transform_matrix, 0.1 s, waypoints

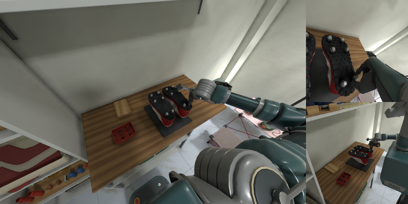R 367 -454 194, 0 0 -100, 68 -74 0, 5, tips 15 32 124, 16 58 125, 7 45 63, -10 43 56, -22 41 51. Base. Head -30 49. Camera 117 -44 678, 57 -33 -76, -50 -87 0
matrix: 0.737 0.676 -0.001 0.367 0.676 -0.737 0.004 -0.454 0.002 -0.003 -1.000 0.194; gripper: 0.005; thumb: 0.015 0.032 0.124; index: 0.016 0.058 0.125; middle: 0.007 0.045 0.063; ring: -0.010 0.043 0.056; little: -0.022 0.041 0.051
base: 0.000 0.000 0.000
head: -0.525 0.855

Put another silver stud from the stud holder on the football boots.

matrix: 0.877 0.480 0.000 0.367 0.480 -0.877 0.002 -0.454 0.001 -0.001 -1.000 0.192; gripper: 0.000; thumb: 0.016 0.043 0.121; index: 0.018 0.048 0.121; ring: -0.010 0.044 0.055; little: -0.021 0.040 0.052
